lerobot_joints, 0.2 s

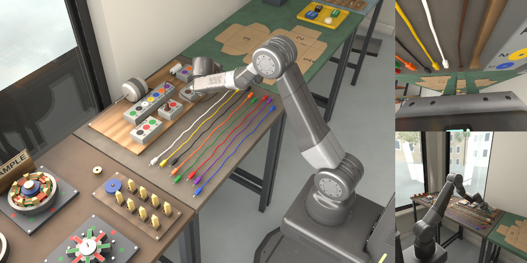R joints 3 47 75 -52 63 -71, 657 -229 869, 6 -71 -71, 100 9 0, 19. Torso joints 305. Base. Camera -49 845 1839, 44 -55 -71, -80 -60 -3
{"j1.pos": 3.1, "j2.pos": 46.6, "j3.pos": 75.3, "j4.pos": -52.2, "j5.pos": 62.6, "j6.pos": -71.0, "grip.pos": 17, "t1.pos": 304.7, "forward.pos": 0.0, "left.pos": 0.0, "turn_left.pos": 0.0}

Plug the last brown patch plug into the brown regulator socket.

{"j1.pos": 3.2, "j2.pos": 46.7, "j3.pos": 75.3, "j4.pos": -52.1, "j5.pos": 62.5, "j6.pos": -70.9, "grip.pos": 17, "t1.pos": 304.7, "forward.pos": 0.0, "left.pos": 0.0, "turn_left.pos": 0.0}
